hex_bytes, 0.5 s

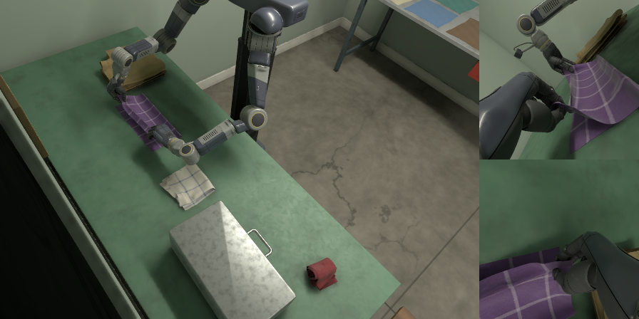R -426 1185 1173, 37 93 -3, -92 37 9, 0, tips 15 47 121, 21 56 125, 4 55 124, -12 52 122, -27 54 109. L -249 1185 965, -58 75 33, 43 62 -65, 0, tips 15 -49 121, 19 -57 126, 4 -55 124, -13 -50 122, -27 -52 109. Base. Camera 2041, 8 80 59, 100 -10 0

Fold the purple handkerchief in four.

82385E8AA88A83D845FFF8008008008008008008008008008008008008008008007FF8778977BA898794FFF800800800800800800800800800800800800800800800800800800
